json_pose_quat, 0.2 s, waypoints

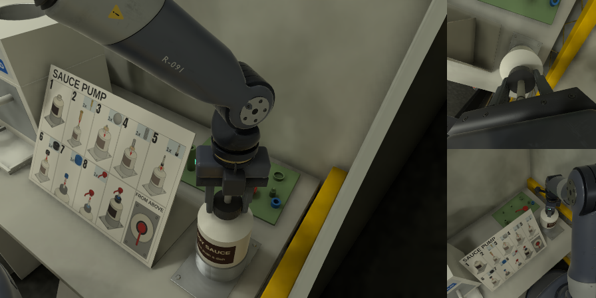R 453 -243 184, 0 0 -100, 59 -81 0, 51. Base. Camera 149 -397 613, 65 37 -66, 54 -84 7
{"arm": {"position": [0.453, -0.243, 0.184], "rotation": [0.000, 0.951, 0.308, 0.000], "gripper": 0.051}, "base": [0.000, 0.000, 0.000]}

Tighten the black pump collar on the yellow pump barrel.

{"arm": {"position": [0.455, -0.241, 0.184], "rotation": [0.000, 0.997, 0.080, -0.001], "gripper": 0.045}}
